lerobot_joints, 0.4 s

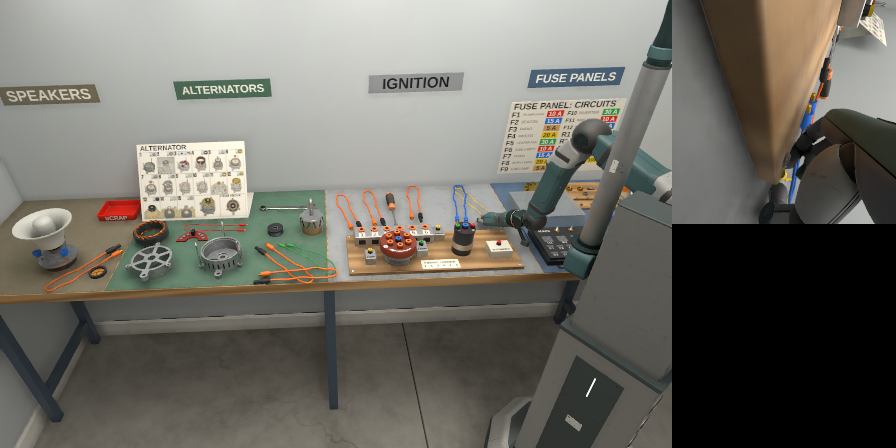R joints -83 65 105 -53 -67, 156 610 864, 62 53 -57, -65 76 0, 10, tips 17 29 106, 18 65 108, 6 44 74. Torso joints 745. Base. Camera -1165 -212 1895, 47 66 -58, 81 -59 -2
{"j1.pos": -83.3, "j2.pos": 64.9, "j3.pos": 105.1, "j4.pos": -52.7, "j5.pos": -67.2, "grip.pos": 11, "thumb_x.pos": 17.2, "thumb_y.pos": 29.2, "thumb_z.pos": 106.4, "index_x.pos": 17.9, "index_y.pos": 64.6, "index_z.pos": 107.5, "middle_x.pos": 6.1, "middle_y.pos": 44.0, "middle_z.pos": 74.4, "t1.pos": 745.2, "forward.pos": 0.0, "left.pos": 0.0, "turn_left.pos": 0.0}

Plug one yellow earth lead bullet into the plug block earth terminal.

{"j1.pos": -83.4, "j2.pos": 64.9, "j3.pos": 105.0, "j4.pos": -52.6, "j5.pos": -67.2, "grip.pos": 3, "thumb_x.pos": 17.2, "thumb_y.pos": 34.2, "thumb_z.pos": 106.3, "index_x.pos": 17.9, "index_y.pos": 58.5, "index_z.pos": 107.6, "middle_x.pos": 6.1, "middle_y.pos": 44.0, "middle_z.pos": 74.5, "t1.pos": 745.2, "forward.pos": 0.0, "left.pos": 0.0, "turn_left.pos": 0.0}
